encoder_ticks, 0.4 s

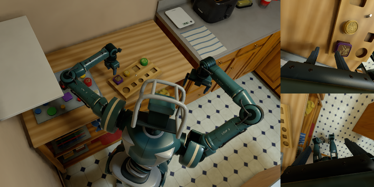R joints 149 29 -121 100 -41 87 -125, 386 -124 292, 1 0 -100, 0 -100 0, 110. L joints 94 77 -89 103 92 -94 1, 417 412 90, 1 -1 -100, -43 -90 0, 51. Torso joints 329. Base. Camera -393 -12 1299, 51 13 -85, 39 -92 10
3743,2373,668,3185,1578,3040,630,110,3122,2927,1034,3224,3096,978,2054,51,329,0,0,2048

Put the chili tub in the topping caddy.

3743,2372,668,3185,1578,3039,630,110,3122,2927,1034,3223,3096,978,2053,51,329,48,-31,2196
